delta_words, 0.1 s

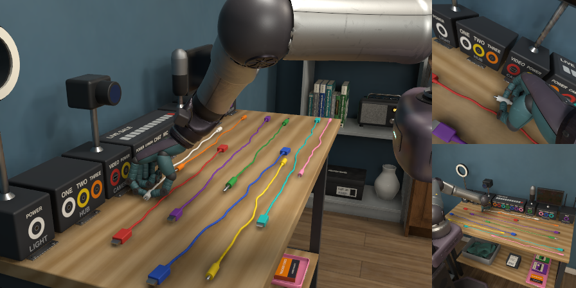R -138 400 835, -8 95 -30, -97 0 25, 0, tips 18 35 106, 19 56 108, 6 43 73, -10 40 66, -21 39 59. Base. Camera 1196, 0 32 95, 100 0 0

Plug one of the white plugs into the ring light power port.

R up 11 tipaway 0 open 1t502515491i503485491m500500498r500500498l501500498 B500500500
